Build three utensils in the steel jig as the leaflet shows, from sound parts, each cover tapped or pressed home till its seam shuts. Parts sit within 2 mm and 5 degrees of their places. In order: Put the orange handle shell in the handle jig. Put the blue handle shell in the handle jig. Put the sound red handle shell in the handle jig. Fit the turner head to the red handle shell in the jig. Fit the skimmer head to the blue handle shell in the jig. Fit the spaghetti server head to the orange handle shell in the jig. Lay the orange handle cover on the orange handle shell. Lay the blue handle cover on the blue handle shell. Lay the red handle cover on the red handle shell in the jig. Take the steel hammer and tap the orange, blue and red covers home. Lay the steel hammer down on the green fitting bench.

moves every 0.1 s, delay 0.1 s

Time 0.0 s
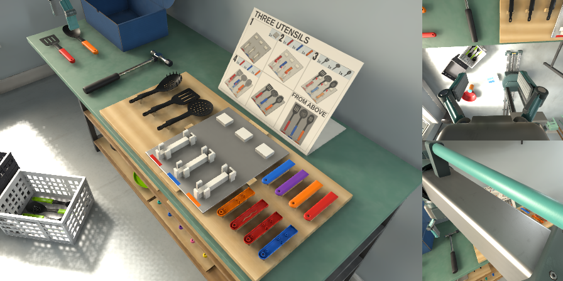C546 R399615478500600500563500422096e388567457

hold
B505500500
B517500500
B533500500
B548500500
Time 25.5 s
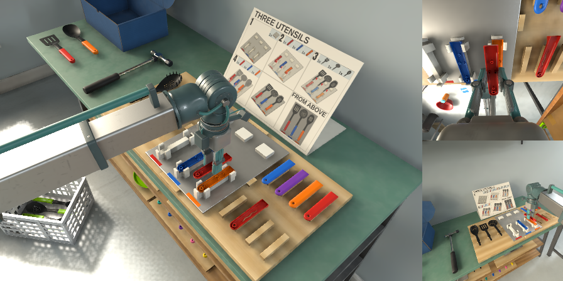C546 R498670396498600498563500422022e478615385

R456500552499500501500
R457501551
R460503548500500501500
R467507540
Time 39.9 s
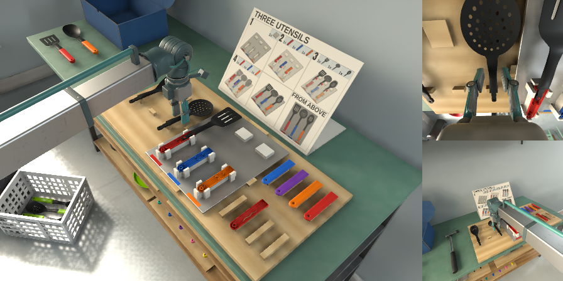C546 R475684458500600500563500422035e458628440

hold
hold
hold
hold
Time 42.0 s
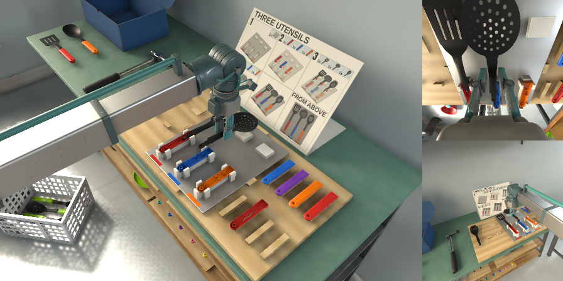C546 R508673427499600500564501423023e488618413

R502509498
R500506500
hold
hold
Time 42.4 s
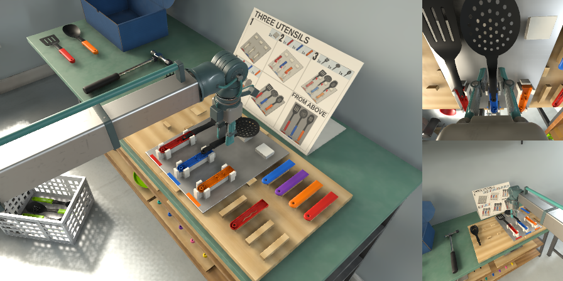C546 R509677426499600500564500423023e489621412

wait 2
R500503500
R500505500
R500507500
R500506500
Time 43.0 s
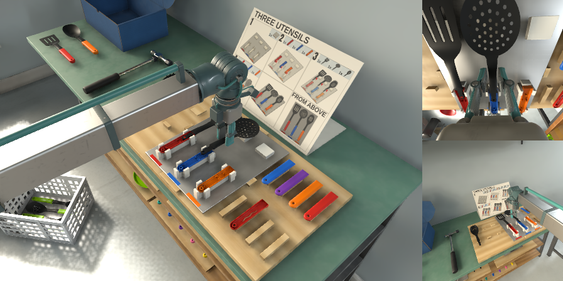C546 R509678426499600500564500423023e489622412

R499506500
R500505500
hold
hold
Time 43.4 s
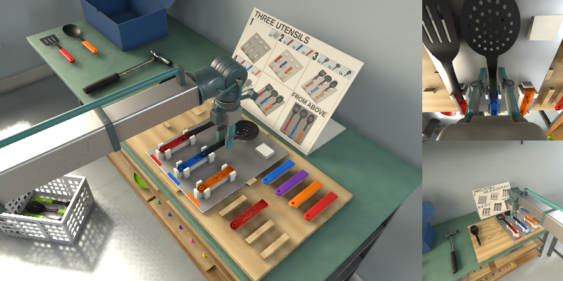C546 R509680426499600500564500423023e489624412

R500500500
hold
hold
R500500500499500500512
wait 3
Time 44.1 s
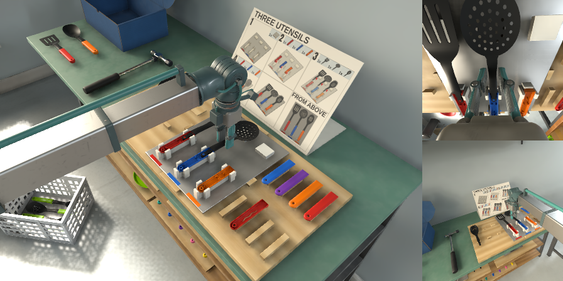C546 R509680426500600499564500423027e489624412

hold
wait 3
R499488500
R497477502
R488468513
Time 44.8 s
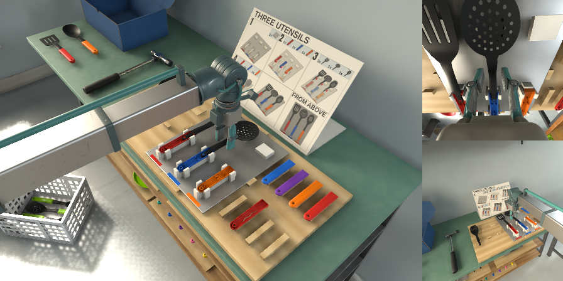C546 R509680426499600499564500423036e489624412

R477468525
R465477538
R458487545
R454496548
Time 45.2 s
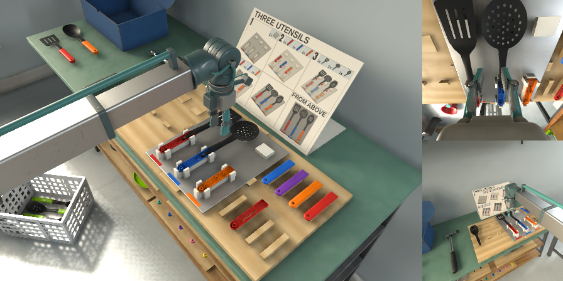C546 R503669432500600499564500423036e484615418

R453499549
R453499550501500500500
R453499550
R453500550
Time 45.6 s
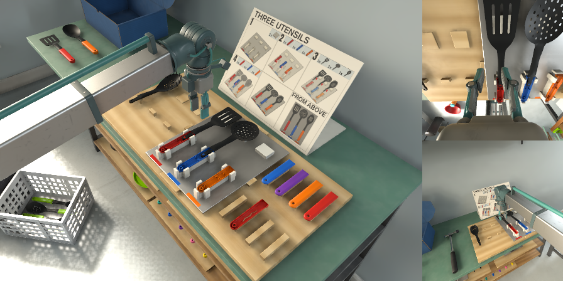C546 R489668448500600499564499423036e470614432

R453500550
R453500550
R453500550
R453501550
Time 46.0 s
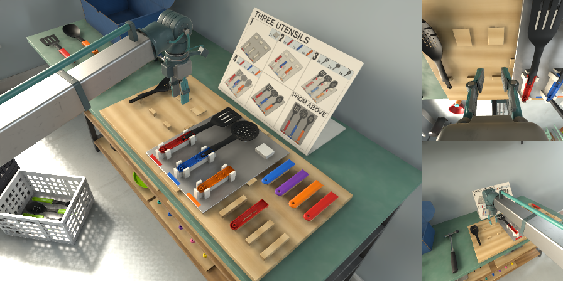C546 R473668465500600500564500423036e457614447

R453501550
R455504548
R458509544
R467516535
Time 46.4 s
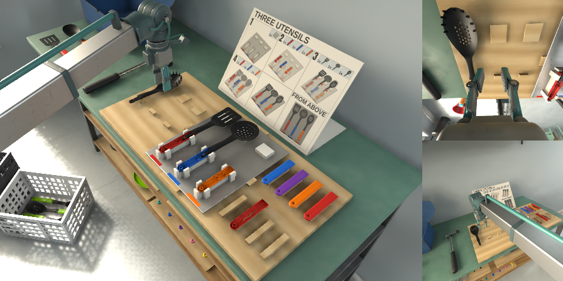C546 R458669481500600500564500423036e444614461

R477521525
R487520514
R493515507
R497510502
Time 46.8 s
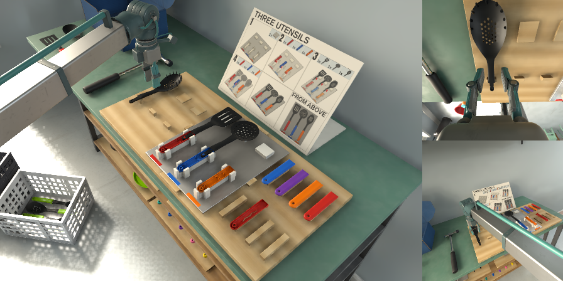C546 R450674491500600500564500423036e436619470

R500506500
R501503500500501500500
R501501500
hold
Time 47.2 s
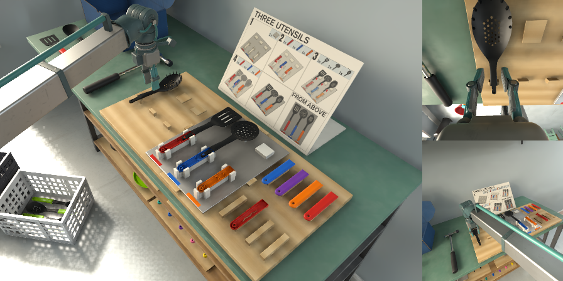C546 R449677492500600500564500423036e436622471

hold
R499503498
R498506497500501500500
R498510497
R498512498
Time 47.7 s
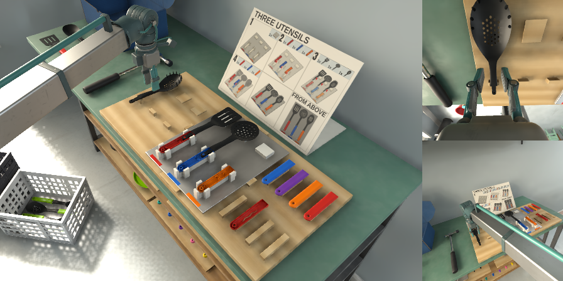C546 R449678491500600500563500422036e435622470

R499514499
R500514500
R500511500
R500508500
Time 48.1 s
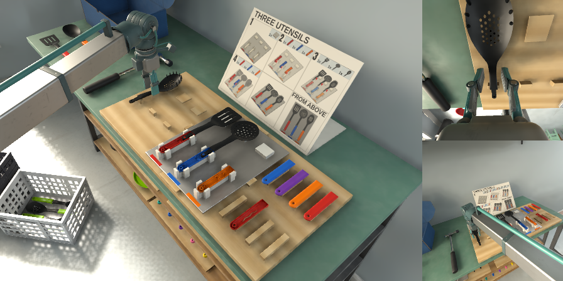C546 R448682491500600500562500422036e435626470

hold
hold
R500501500
R500501500500500500465
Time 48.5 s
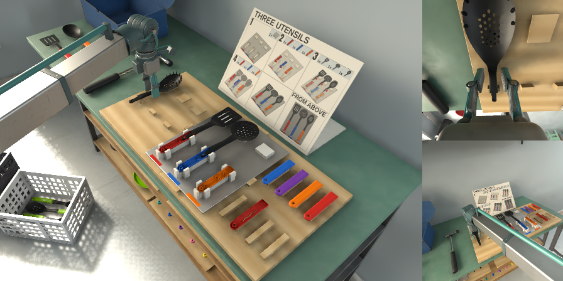C546 R448684491500600500562500422036e435628470

hold
hold
hold
hold
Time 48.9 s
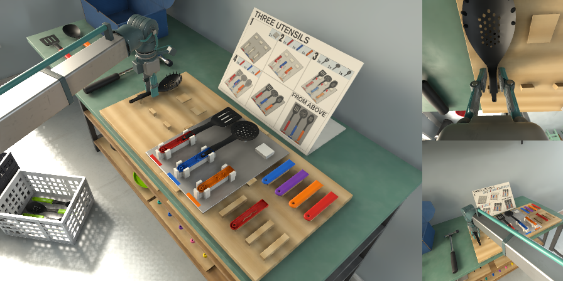C546 R448684491500600500562500422024e435628470

hold
hold
hold
R500487500
R501474499
